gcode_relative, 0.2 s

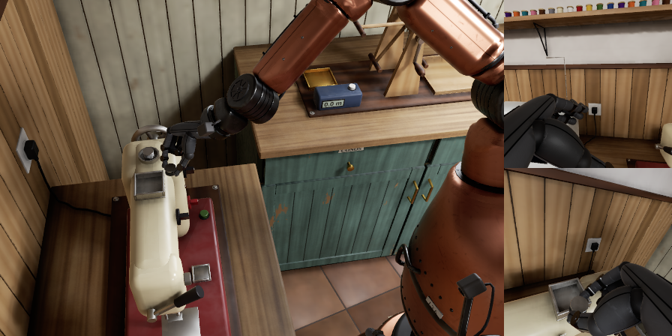R 675 -221 311, 44 37 -82, 64 -77 -1, 10, tips 13 23 105, 13 54 106, 6 37 57, -8 35 51. L 467 211 387, 53 -61 -59, -84 -49 -25, 81, tips 13 10 103, 18 -89 104, 3 -89 105, -11 -90 102. Camera 628 430 979, -11 -68 -73, -99 16 0

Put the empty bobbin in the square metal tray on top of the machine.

T1 G91 G1 X31.0 Y-7.3 Z-14.1 A0.1 B0.3 C3.6 S0.0
